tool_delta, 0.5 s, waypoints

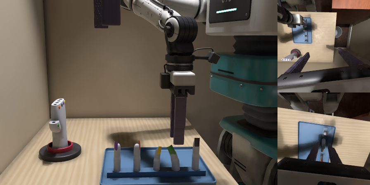R 97 242 659, 0 100 0, 5 0 -100, 39. L -53 -27 450, 0 100 0, 22 0 -97, 128. Base. Camera 351, 0 20 98, 100 -1 0

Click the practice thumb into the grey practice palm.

R501500569500501501500 L500500500 B500500500
